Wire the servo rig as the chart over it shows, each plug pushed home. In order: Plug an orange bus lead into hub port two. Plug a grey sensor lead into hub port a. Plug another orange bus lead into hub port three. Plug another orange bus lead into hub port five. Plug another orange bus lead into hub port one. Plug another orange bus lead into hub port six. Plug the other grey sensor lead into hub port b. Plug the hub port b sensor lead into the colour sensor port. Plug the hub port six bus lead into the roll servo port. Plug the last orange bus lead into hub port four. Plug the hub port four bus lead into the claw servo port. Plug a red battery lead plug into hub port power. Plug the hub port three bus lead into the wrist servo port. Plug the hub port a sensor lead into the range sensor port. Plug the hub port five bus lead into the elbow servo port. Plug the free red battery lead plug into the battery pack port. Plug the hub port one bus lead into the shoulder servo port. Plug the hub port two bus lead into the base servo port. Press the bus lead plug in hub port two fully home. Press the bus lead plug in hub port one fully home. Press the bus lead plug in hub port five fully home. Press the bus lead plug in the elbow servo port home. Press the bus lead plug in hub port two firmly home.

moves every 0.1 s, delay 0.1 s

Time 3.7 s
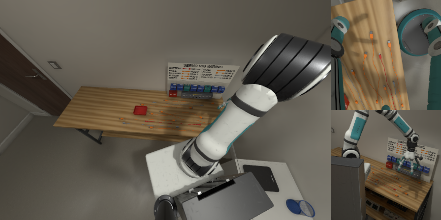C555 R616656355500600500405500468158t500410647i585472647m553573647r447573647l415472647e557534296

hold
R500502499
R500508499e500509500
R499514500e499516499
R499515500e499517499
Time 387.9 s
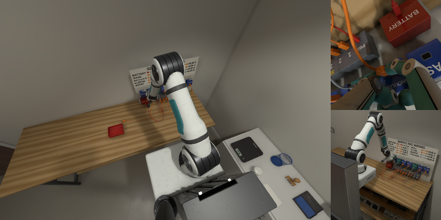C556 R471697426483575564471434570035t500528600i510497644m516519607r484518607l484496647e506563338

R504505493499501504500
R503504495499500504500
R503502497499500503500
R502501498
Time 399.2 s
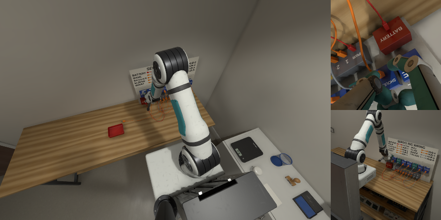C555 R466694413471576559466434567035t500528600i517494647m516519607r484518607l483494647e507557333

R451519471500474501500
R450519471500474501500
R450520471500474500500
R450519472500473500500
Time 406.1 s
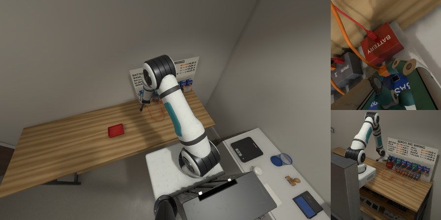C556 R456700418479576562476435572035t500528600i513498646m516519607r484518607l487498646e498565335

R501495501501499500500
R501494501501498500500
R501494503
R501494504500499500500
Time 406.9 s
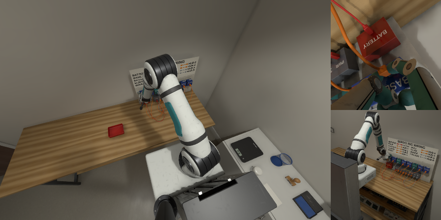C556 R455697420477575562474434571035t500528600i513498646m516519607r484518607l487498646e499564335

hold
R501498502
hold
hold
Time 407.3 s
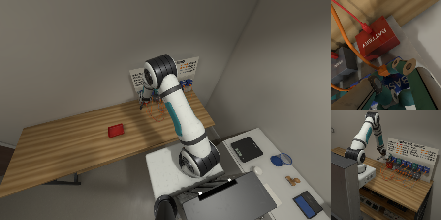C555 R455697421477575562474434571035t500528600i513497646m516519607r484518607l487497646e499564335

hold
R500498502
R500498504
R499498505
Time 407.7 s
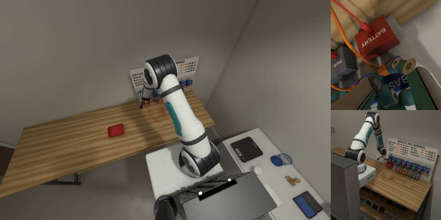C555 R454697422477575562474434571035t500528600i513497646m516519607r484518607l487497646e499565336

R500498504
R500497503
hold
hold
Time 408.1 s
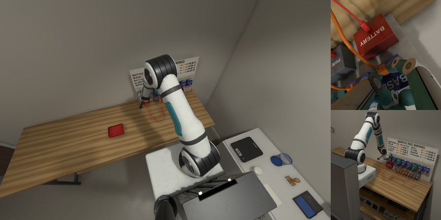C555 R454696423477575562474434571035t500528600i514496646m516519607r484518607l488496646e499565336

hold
Ri506498500l494498500
hold
hold
Ri506498500l495499500
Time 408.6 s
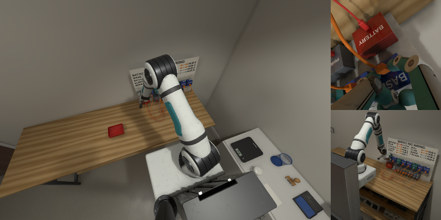C556 R454696423477575562474434571035t500528600i517494646m516519607r484518607l484494646e499565336

R502499499i502500500l499500501
hold
Ri499500501l502501501
hold
Rl501501500
hold
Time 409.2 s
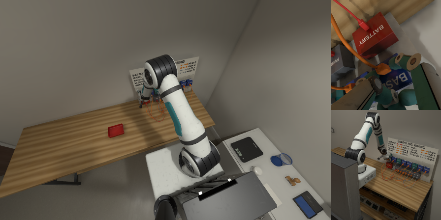C556 R454696423477575562474434570035t500528600i520493647m516519607r484518607l483494647e499565336

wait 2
R502499498
R502500496
R503500493
R504501491500501500500
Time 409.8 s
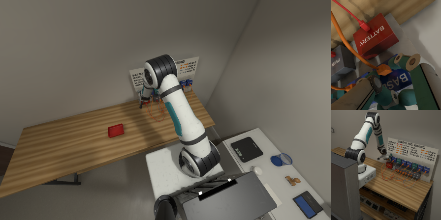C556 R454697422477575562474434571035t500528600i520493647m516519607r484518607l483494647e499565336

R505501490
R504500490500501500500
R503500492
R503500495
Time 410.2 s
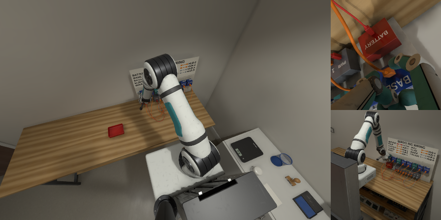C556 R456697419478575562475434571035t500528600i520493647m516519607r484518607l483494647e499564334

hold
R502499499500501501500
hold
R501499499500500500500
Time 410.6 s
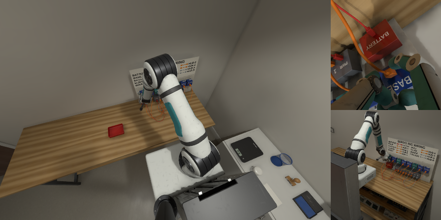C556 R456698418478575562476434571035t500528600i520493647m516519607r484518607l483494647e499563334

R501499499
hold
Ri494502500l506502500
hold
Ri494502500l506502500
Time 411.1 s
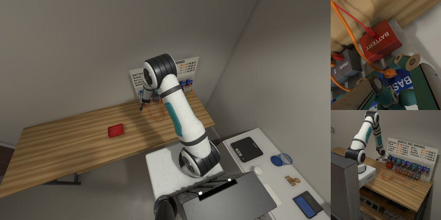C556 R456698418478575562475434571035t500528600i519494647m516519607r484518607l483495647e499563334

Ri494502500l506502499
Ri494502499
Ri494502499
hold
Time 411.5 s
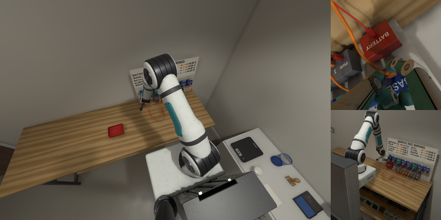C556 R456698418478575562475434571035t500528600i512496647m516519607r484518607l490497647e499563334

Ri497501500l503501500
Ri495502499l504501499
Ri494503498l506501499
Ri493503497l507501497
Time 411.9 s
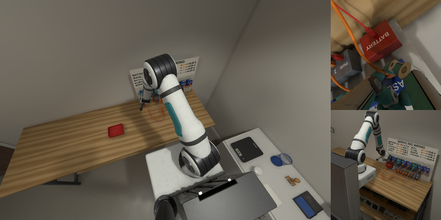C555 R456698418478575562475434571035t500528600i509497648m516519607r484518607l491497648e499563334

Ri492504495l508502496
Rl507501496
Ri494503496l505500497
R501499501
R500499502
R500498504
R499498506
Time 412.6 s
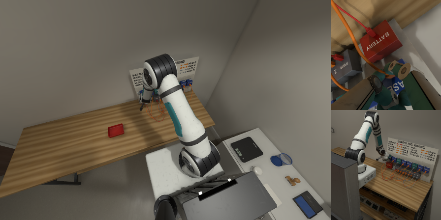C555 R456698418479575562475434571035t500528600i509497648m516519607r484518607l491497648e499563334

R498498509
R498498510
R498497510i499504498l501504498
R497497511i498508497l501509497
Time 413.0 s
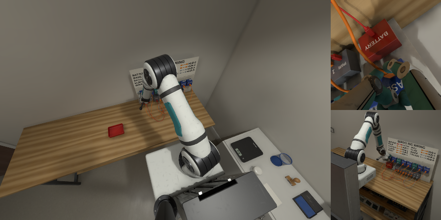C555 R455698420479576562475435572035t500528600i509494648m516519607r484518607l492493648e498564336

R498498511i497511496l503511496
Ri495512495l505512495
R498497508i494512496l507512495
Ri495512497l505512497
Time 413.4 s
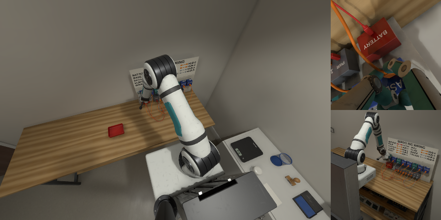C555 R455698421479576561475435572035t500528600i509494647m516519607r484518607l491494647e498565336

hold
hold
R499498508
R500498506
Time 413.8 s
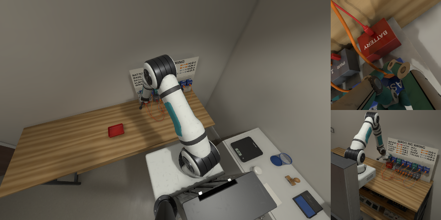C555 R454698421479576561475435572035t500528600i508495647m516519607r484518607l491495648e498565336

R500498504
R501498501
R501497500
R501497500
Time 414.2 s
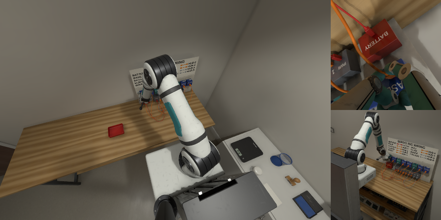C555 R455698420479576561475435572035t500528600i509499647m516519607r484518607l491499647e499564335

Ri498496499l502497499
Ri497493498l503494498
R501497501i497491498l502491499
Ri496494497l504494498
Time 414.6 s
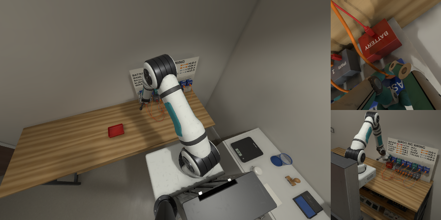C555 R455698419478575562475434571035t500528600i509496647m516519607r484518607l491496647e499564335

Ri504493500l496494500
Ri506497500l494498501
Ri507501501l493502501
Ri507504501l493503500
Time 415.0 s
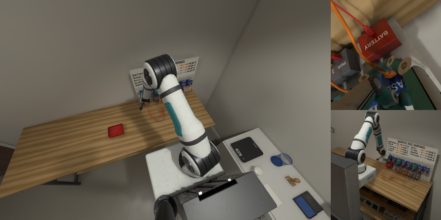C556 R455698419478575562475434571035t500528600i511489646m516519607r484518607l489490647e499564335

Ri504504500l496503499
Ri502503500l497502499
hold
hold
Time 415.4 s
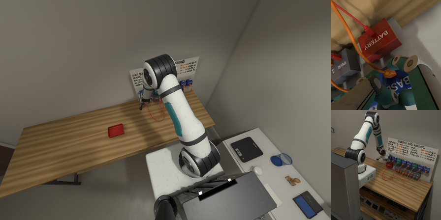C556 R455698419478575562475434571035t500528600i517494647m516519607r484518607l483494646e499564335

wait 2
R502496496
R504492492
R509487484
R515485476
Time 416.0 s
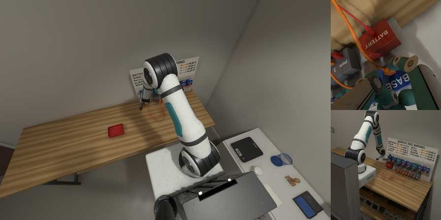C556 R456696417478575562476434571035t500528600i517494647m516519607r484518607l483494646e499562333

R523484469
R531486465
R539492465
R545500469
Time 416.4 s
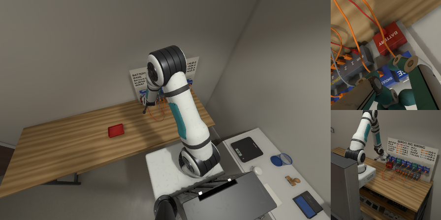C555 R466690404478575562475434571035t500528600i517494647m516519607r484518607l483494646e504553327

R549506476
R550510483
R549515492
R546518500
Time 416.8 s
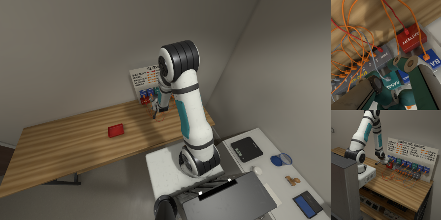C555 R486693395478575562475434571035t500528600i517494647m516519607r484518607l483494646e513549326

R538519506
R529517508
R519513508
R511508507
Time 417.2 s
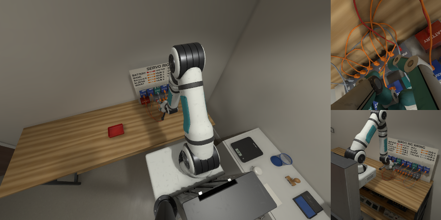C556 R501701397478575562475434571035t500528600i517494647m516519607r484518607l483494646e520554335

R505504503
hold
hold
Ri494502500l506502500
R501499500
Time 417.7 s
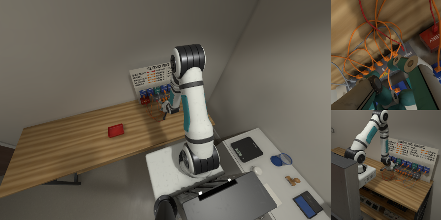C555 R503703399478575562475434571035t500528600i517494647m516519607r484518607l483494646e522556338

hold
hold
hold
hold
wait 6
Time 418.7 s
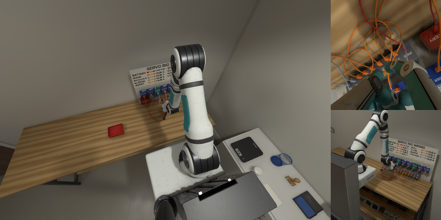C556 R503703399478575562475434571035t500528600i511496647m516519607r484518607l488496646e522556338

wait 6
R503503502
R505507506
R508513512
R510518517
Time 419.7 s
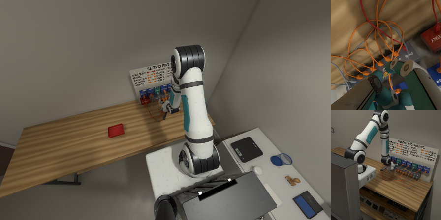C555 R503704400478575562475434571035t500528600i511496647m516519607r484518607l488496646e522558339

R510522522
R509522524
R505519524
R501515523
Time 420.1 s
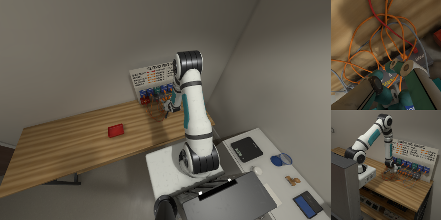C556 R507713409478575562475434571035t500528600i511496647m516519607r484518607l488496646e525567347

R496511521
R494508520
R493505519
R494504517
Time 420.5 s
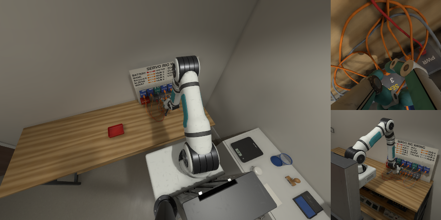C556 R506719419478575562476434571035t500528600i511496647m516519607r484518607l488496646e524574351

R494503516
R494502515
R495501513
R496500511
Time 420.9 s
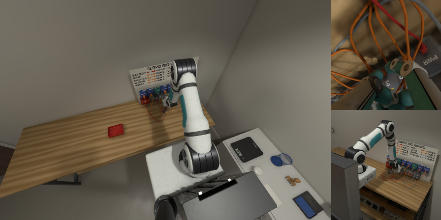C556 R503721426478575562475434571035t500528600i511496647m516519607r484518607l488496646e523578353

R497499508
R498500505
hold
hold
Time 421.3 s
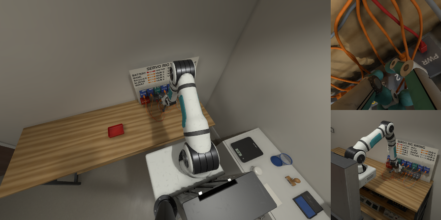C556 R501721430478575562476434571035t500528600i511496647m516519607r484518607l488496646e522579354

hold
Ri498501500l502501500
hold
hold
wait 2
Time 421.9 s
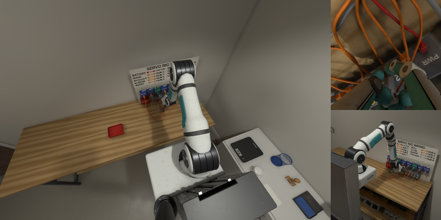C556 R501721430478575562476434571035t500528600i509497647m516519607r484518607l490497646e522580354

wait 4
R500501501
R499503504
R499505506
R498506507
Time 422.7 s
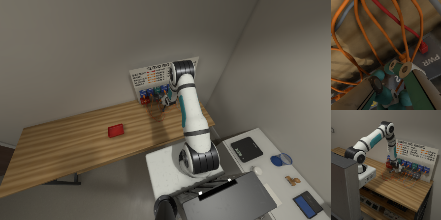C556 R501722431478575562476434571035t500528600i509497647m516519607r484518607l490497646e522581354

R498504508
R497501508
R497499509
R497498509
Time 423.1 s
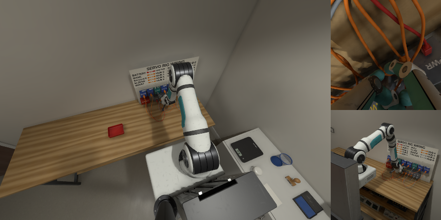C556 R500724435478575562476434571035t500528599i509496647m516519607r484518607l490497646e521584355

R497498510500500500500i502503499l500502500
R497498510i503507499l500505500
Ri502510499l499509500
Rl500510500
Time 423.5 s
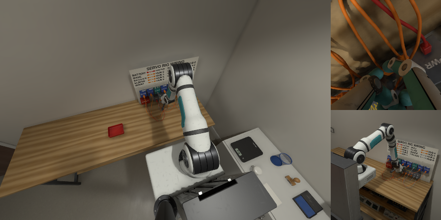C555 R499724437479576561475435572035t500528599i510493646m516519607r484518607l491493646e521584357

Ri499511500l500510500
hold
hold
R498499508
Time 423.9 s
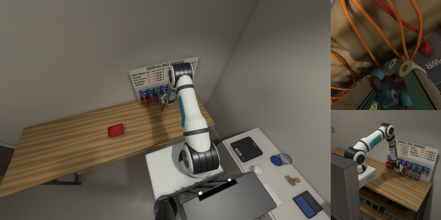C555 R499724436479577561475436572035t500528599i510495647m516519607r484518607l492495647e520584357

R499499505
R500498502
R500497500
R500493499i500499499l499499499
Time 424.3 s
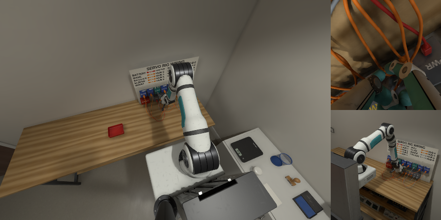C555 R499724435479576561475435572035t500528600i510498647m516519607r484518607l491498647e521584356

R498490499i501497499l497496500
R495490498i502495500l495494501
R491494495i501497500l496496500
R488496494i500500501l499498500
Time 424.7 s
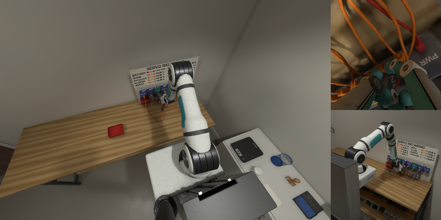C556 R498722434479576562475435572035t500528600i510495647m516519607r484518607l487494648e520581354

R486497494i499502500l503502499
R486498494l506505498
R487499494l508505497
R491500495l512505495
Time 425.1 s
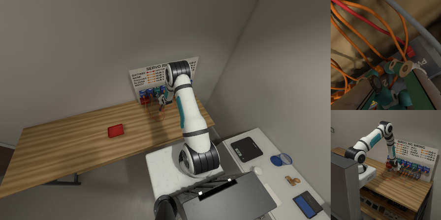C556 R493721432479576562476435572034t500528600i510496647m515519606r484517607l479494651e517581353

R494501496l512504496
R495501497
Rl514502495
hold
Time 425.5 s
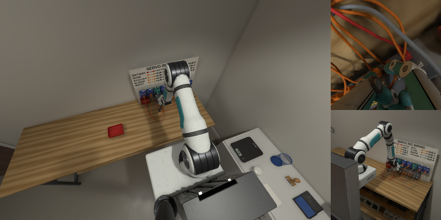C556 R492722431479576562476435572035t500528600i510496647m516519607r484517607l475496653e516580353

hold
R498499499
R499498500
R501496501
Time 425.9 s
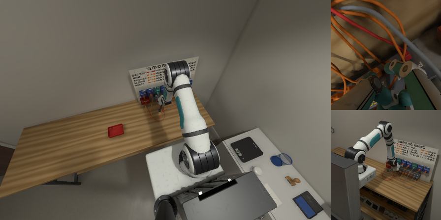C556 R492722430479576562476435572035t500528600i510496647m516519607r484517607l479496651e516580353

R504495501
R505493500
R503492500
R499493499
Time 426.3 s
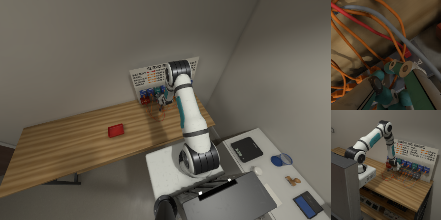C556 R494720431478576562476435572034t500528600i510496647m516519607r484517606l489498647e517579353

R497495497
R496496497
R496496497
hold
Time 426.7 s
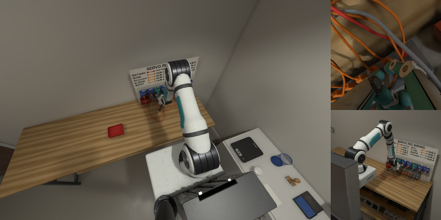C556 R492720430478576561476435572034t500528600i510496647m516519607r484516606l490498647e517578352

hold
hold
R499499499
R499501499
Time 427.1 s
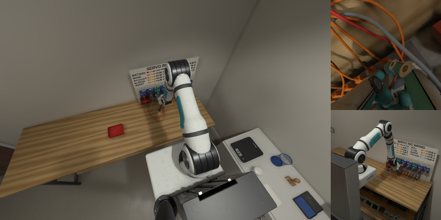C556 R492720430478576561477435572034t500528600i510496647m516519607r484516606l490498647e517578352

R499504498
R499507498
R500508498
R500506498
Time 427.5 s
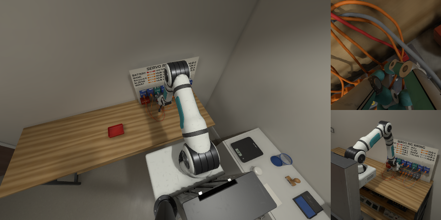C556 R492722430478576562476434572035t500528600i510496647m516519607r484517607l490498647e516580353

hold
R501500499
hold
hold
R500501501
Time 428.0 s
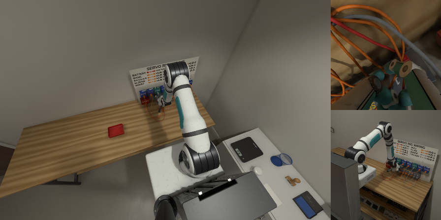C556 R492723430478576562476435572035t500528600i510496647m516519607r484518607l490498647e516581353

R500502502
R499501504
R499501507
R498500508
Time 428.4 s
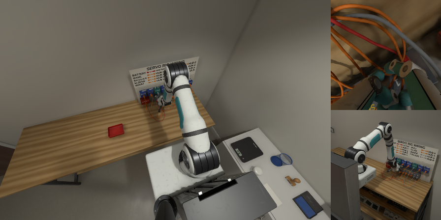C556 R491724431478576562475434571035t500528600i510496647m516519607r484518607l490498647e516583354

R498498509i500501500
R497498510i500503500l500502500
R497498510i500506499
Ri499509499
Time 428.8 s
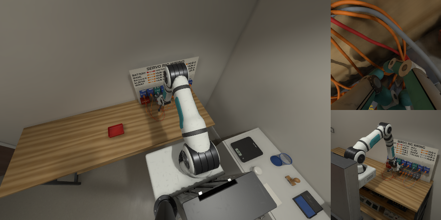C555 R491724433479576561475435572035t500528600i510494647m516519607r484518607l491494647e515584355

Ri499511498
R498499509i497511498
hold
hold
